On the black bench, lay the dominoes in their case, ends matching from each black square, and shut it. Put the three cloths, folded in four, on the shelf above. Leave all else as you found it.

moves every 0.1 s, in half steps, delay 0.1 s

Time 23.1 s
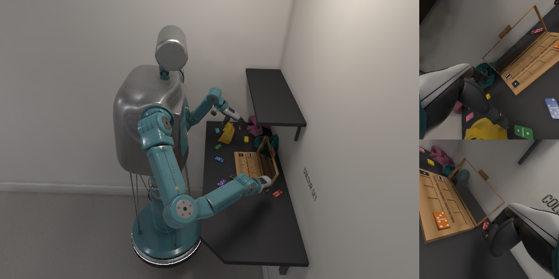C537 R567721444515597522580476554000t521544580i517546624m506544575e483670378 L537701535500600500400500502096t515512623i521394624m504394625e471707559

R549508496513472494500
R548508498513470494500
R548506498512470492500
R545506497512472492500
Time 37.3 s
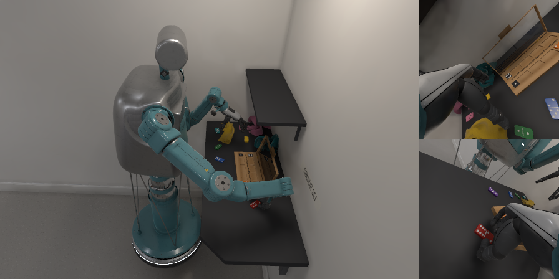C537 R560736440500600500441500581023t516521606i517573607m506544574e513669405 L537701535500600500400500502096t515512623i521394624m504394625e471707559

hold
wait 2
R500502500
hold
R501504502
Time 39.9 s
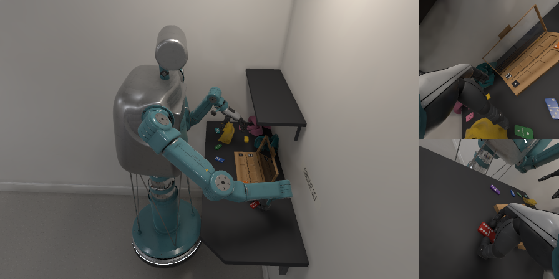C537 R560739440500600500441500581016t517525606i517568607m506544574e513670406 L537701535500600500400500502096t515512623i521394624m504394625e471707559

Rt500502500i500496500
Rt500503500i500496500
Rt500502500i500498500
Rt500500499m500500499
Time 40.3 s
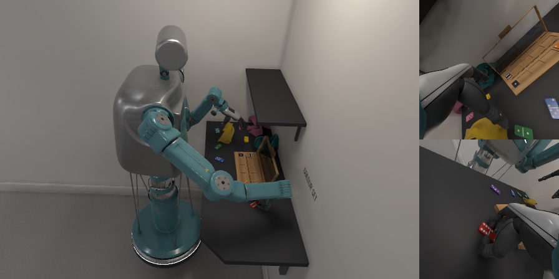C537 R560739440500600500441500581012t517527606i518564607m506544574e513670406 L537701535500600500400500502096t515512623i521394624m504394625e471707559

R502502499t500501499i500498499m500500497
hold
R500502500t501503499i501496499m500500497
Rm500500497
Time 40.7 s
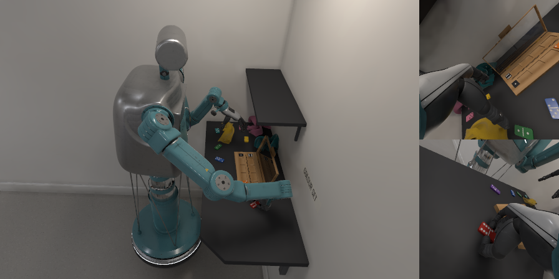C537 R560740440500600500441500581012t517527606i518564607m506544571e513670406 L537701535500600500400500502096t515512623i521394624m504394625e471707559

Rm500500497
Rm500500497
Rt499502499m500500497
hold
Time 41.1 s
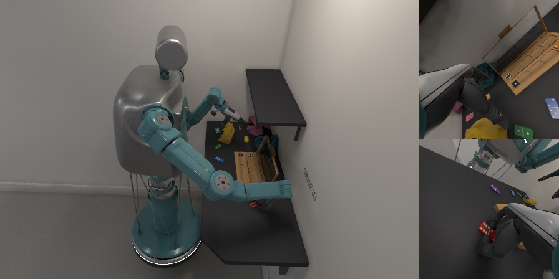C537 R560739440500600500441500581011t518528606i518564607m506544568e513670406 L537701535500600500400500502096t515512623i521394624m504394625e471706559

Rm500500497
hold
hold
R500496500
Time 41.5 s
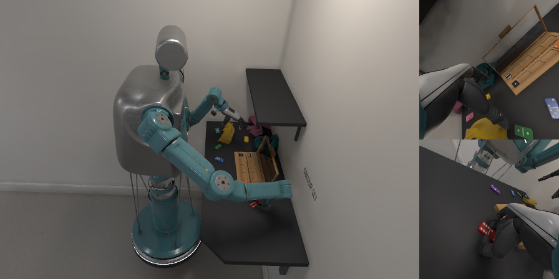C537 R560739440500600500441500581011t518528606i518564608m506544565e513670406 L537701535500600500400500502096t515512623i521394624m504394625e471707559

R500492500
R500488500
R500486500
R500484500
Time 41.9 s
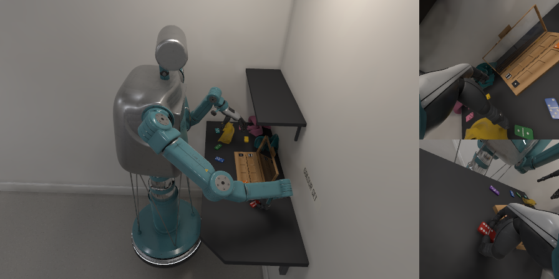C537 R560738440500600500441500581011t517528606i518564608m506544564e513670405 L537701535500600500400500502096t515512623i521394624m504394625e471707559

R500484500
R500486500
R500488500
R500492500
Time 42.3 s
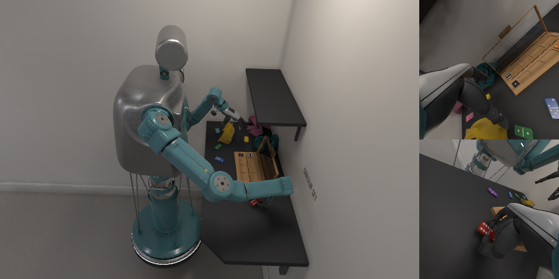C537 R560735440500600500441500581011t517528606i518564608m506544564e513669404 L537701535500600500400500502096t515512623i521394624m504394625e471707559

hold
R500500500501500502500
hold
hold
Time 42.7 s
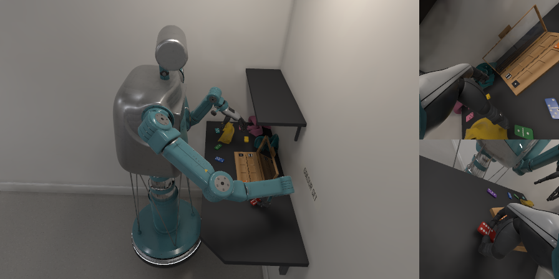C537 R560734440500600500441500581011t517528606i518564608m506544564e513669404 L537701535500600500400500502096t515512623i521394624m504394625e471707559

hold
Li499500500m500507500
Li497500500m500533494
Li495500500m501556473
Li495500500m502552457
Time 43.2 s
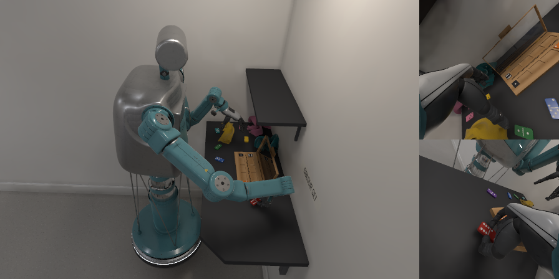C537 R560734440499600500441500581011t517528606i518564608m506544564e513669404 L537701535500600500400500502092t515512623i519394624m504415623e471707559

Lm503529460
hold
Lm500502491
Lm500500494
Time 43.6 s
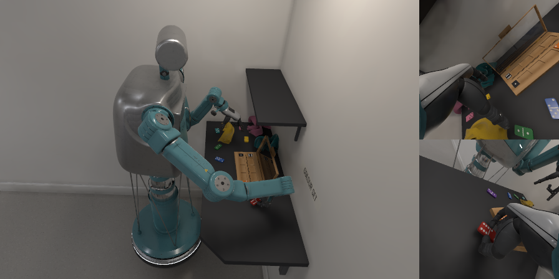C537 R560734440499600500441500581011t517528606i518564608m506544564e513669404 L537701535500600500400500502072t515512623i515395624m506456579e471707559

Lm500500496
hold
R500498500500502500500 L502502505t500495502i500511502e503500512
R498494501500510500500 L506504517t500489501i500516500e507498534
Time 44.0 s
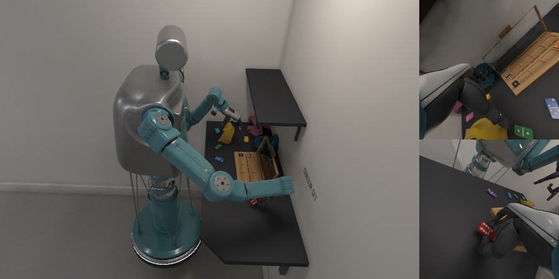C537 R560734440499600500441500581011t517528606i518564608m506544564e513669404 L537701535500600500400500502072t515512623i515395624m506456575e471707559

R495490502500520500500 L513506534502502499500t500489501i500516497e511494559
R490486502500528500500 L517510547504502500500t500489500i500512490e509490573
R490482502502532499500 L518512555t500491496i501511484e500490564
R490480502502532499500 L522510558502502499500t500489489i501510487
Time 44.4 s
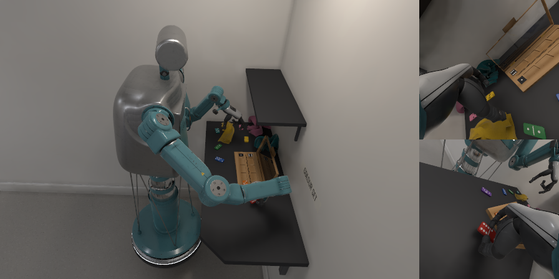C537 R559731440500600500455500589011t517528606i518564608m506544564e510669399 L540703544500600502400500503047t515499624i515416619m506456575e473705570

R491482504500532500500 L522512558504502498500t500488483i501509492
R492486506500534500500 L520512559504502500500t500490486i500503498
R491488509500534500500 L519514557504502500500t501491491i500503499
R492490510500534500500 L521514556504502500500t500496501i501507498m500500499
